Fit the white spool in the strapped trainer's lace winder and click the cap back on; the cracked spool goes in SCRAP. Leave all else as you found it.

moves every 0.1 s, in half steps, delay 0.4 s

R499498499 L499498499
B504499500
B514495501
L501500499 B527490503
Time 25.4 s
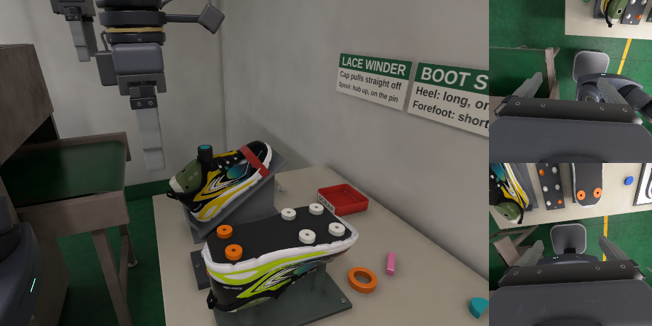C525 R467534340500600500529500404110e411473286 L413512419500600500529500404110e347470380

B539486505
B548483505
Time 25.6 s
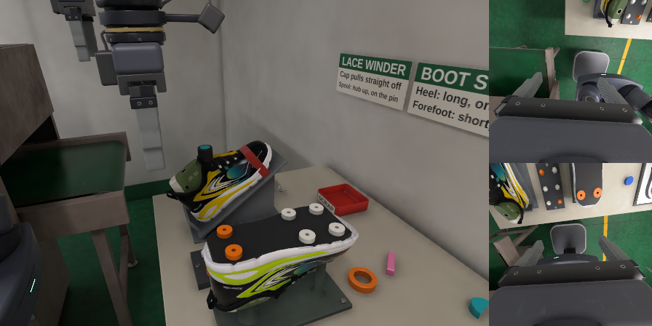C525 R467534340500600500529500404110e411473286 L413512419500600500529500404110e347470380

B554481505
B557479506
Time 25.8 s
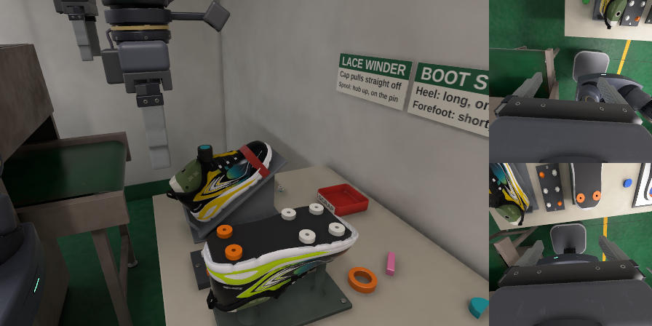C525 R471533340500600500529500404110e413473286 L416512419500600500529500404110e349470380

B554480506
B548483505
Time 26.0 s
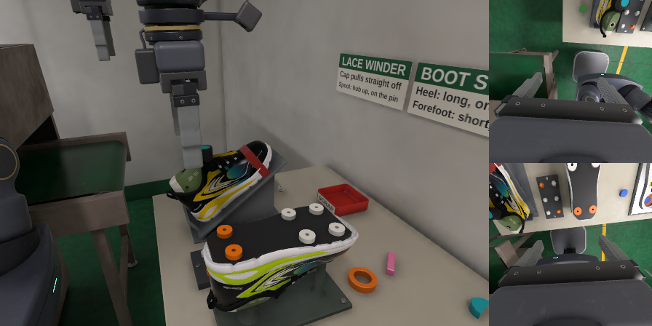C525 R481534340500600500530500405110e422473286 L425512419500600500530500405110e358470380

B539487504
B528490503
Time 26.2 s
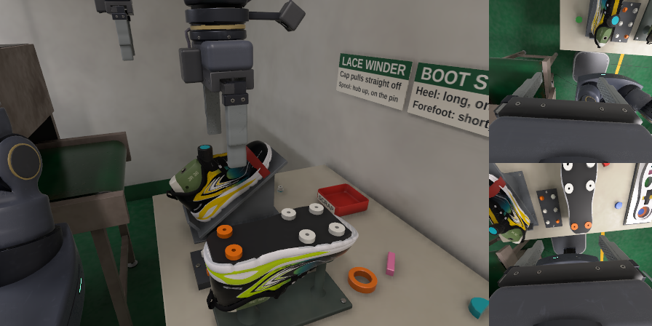C525 R497534341500600500531500405110e442473286 L441512419500600500531500405110e376470379

B514494502
hold
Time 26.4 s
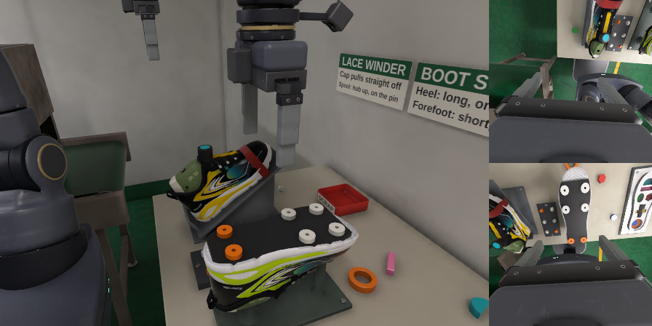C525 R507534341499600500532500405110e448473286 L450512419500600500532500405110e382470379

hold
R497500500
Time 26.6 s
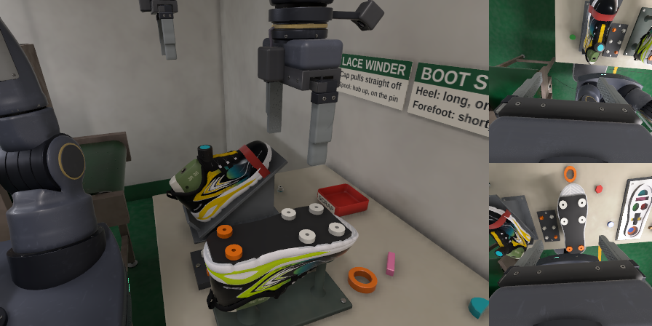C525 R516534342500600500532500405110e460473286 L459512419500600500532500405110e394470378

hold
hold
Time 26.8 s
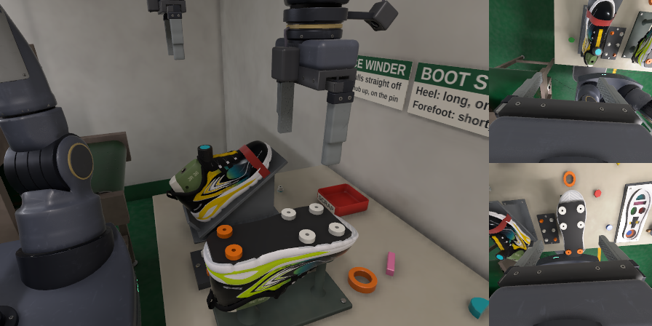C525 R517534342500600500532500405110e462473286 L460512419500600500532500405110e395470378

hold
hold
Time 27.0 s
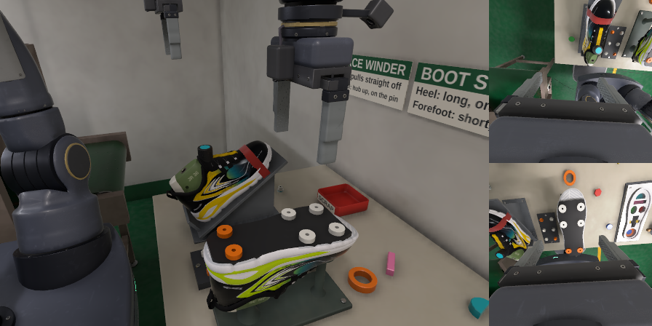C525 R516534342500600500532500405110e461473286 L458512419500600500532500405110e395470377

R479504522500500500494 L500522511500500500485
R462510546500500500485 L504548525500500500463
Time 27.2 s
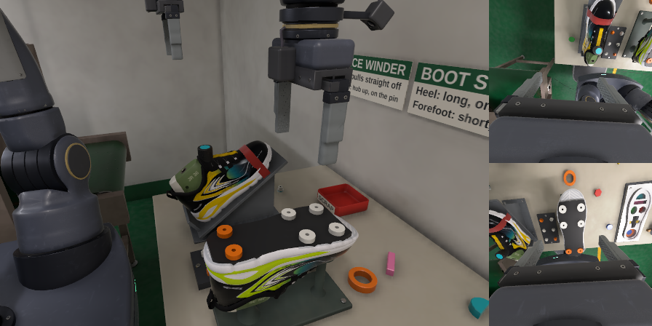C525 R517534342500600500532500405110e462473286 L459512419500600500532500405110e395470378

R448516567 L503568538
R440518575500500500476 L503578544501500499460
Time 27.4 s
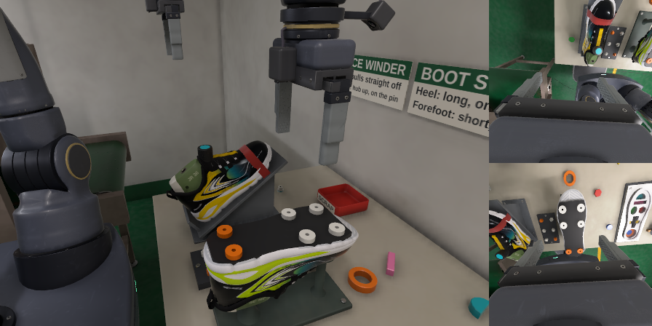C525 R517534342500600500532500405110e462473286 L459512419500600500532500405110e395470378

R435518581 L504584545501500499460
R437518581501500499484 L506578544500500500460
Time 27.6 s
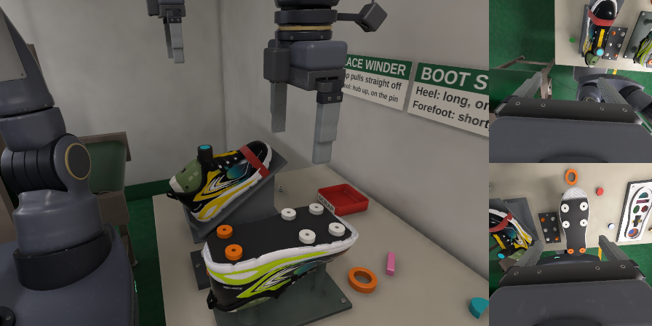C525 R514535345500600500532500405110e461473287 L460515421500600500532500405110e395470379

R437520581 L504564534500500500463
R436518580500498500491 L504544523
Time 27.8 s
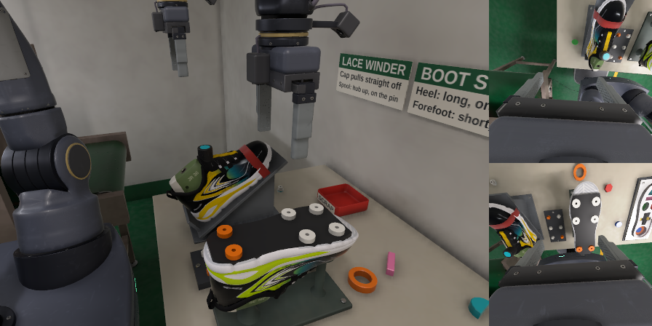C525 R508537353500600500532500405100e461474290 L460523425500600500532500405098e395471382

R433518580 L500522511501498499500
R437518578503500500492 L499504501
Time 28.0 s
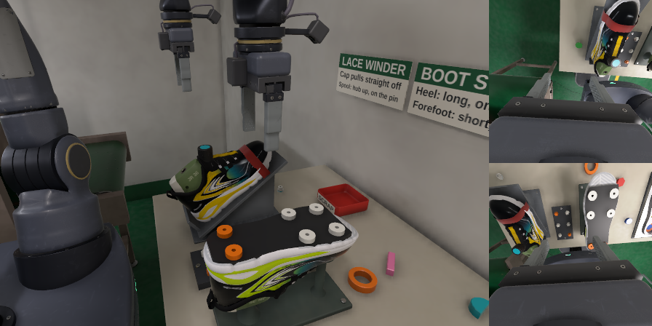C525 R501539362500600500532500405079e459474295 L461533431500600500532500405070e395471386

R439518577
R440518575500500500495
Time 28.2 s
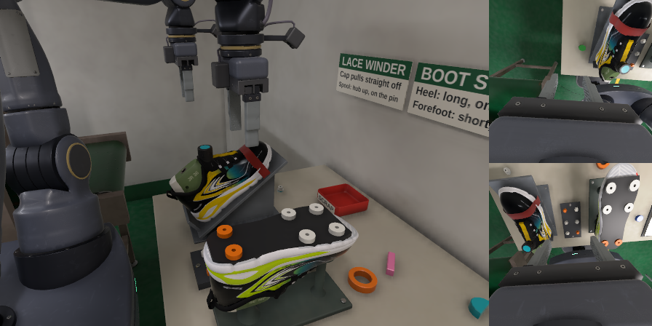C525 R494541371500600500532500405070e458475301 L461539434500600499532500405041e395472392

R450516562500500500500
R463510545
